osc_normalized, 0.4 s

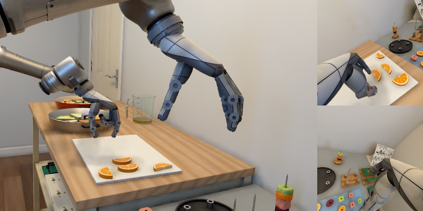R 502 -663 272, 0 0 -100, 71 -71 0, 104, tips 9 -10 133, 25 112 135, 7 113 135, -11 113 131. L 495 -199 108, -4 -20 -98, -98 18 1, 25, tips 14 -22 134, 16 -80 135, 7 -47 80, -11 -43 71. Base. Camera 187 -1065 385, 49 85 -19, 87 -49 7

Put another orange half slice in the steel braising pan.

[-0.001, -0.002, 0.000, 0.000, 0.000, 0.000, -1.00, 0.000, 0.000, 0.000, 0.000, 0.000, 0.000, 0.000, 0.000, 0.000, 0.000, 0.000, 0.000, -0.142, -0.486, -0.088, -0.064, 0.010, 0.084, 0.51, 0.000, 0.000, 0.000, 0.000, 0.000, 0.000, 0.000, 0.000, 0.000, 0.000, 0.000, 0.000, 0.000, 0.000, 0.000]
